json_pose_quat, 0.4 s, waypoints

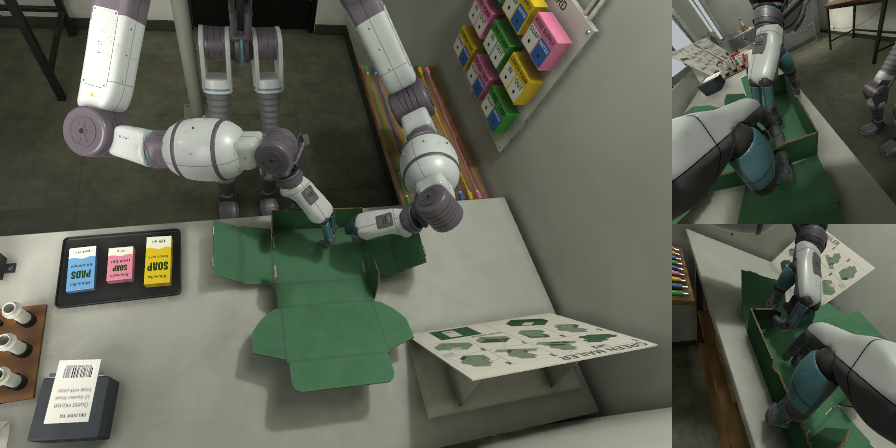R 612 120 45, 0 0 -100, 77 64 0, 88, tips 22 4 154, 30 112 155, 6 112 155. L 660 254 48, -15 0 -99, 1 100 0, 0, tips 25 -47 132, 30 -65 134, 9 -56 78. Base. Camera 1132 -73 1005, -46 23 -86, 19 97 16
{"right": {"position": [0.612, 0.120, 0.045], "rotation": [0.000, 0.426, 0.905, -0.002], "gripper": 0.088, "thumb": [0.022, 0.004, 0.154], "index": [0.030, 0.112, 0.155], "middle": [0.006, 0.112, 0.155]}, "left": {"position": [0.660, 0.254, 0.048], "rotation": [0.078, -0.004, -0.997, -0.002], "gripper": 0.000, "thumb": [0.025, -0.047, 0.132], "index": [0.030, -0.065, 0.134], "middle": [0.009, -0.056, 0.078]}, "base": [0.000, 0.000, 0.000]}

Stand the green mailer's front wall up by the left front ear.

{"right": {"position": [0.619, 0.119, 0.015], "rotation": [0.001, 0.425, 0.905, -0.001], "thumb": [0.021, 0.003, 0.153], "middle": [0.006, 0.113, 0.155]}, "left": {"position": [0.660, 0.255, 0.045], "rotation": [0.077, -0.003, -0.997, -0.002], "thumb": [0.024, -0.046, 0.132], "index": [0.029, -0.066, 0.135], "middle": [0.009, -0.056, 0.079]}}
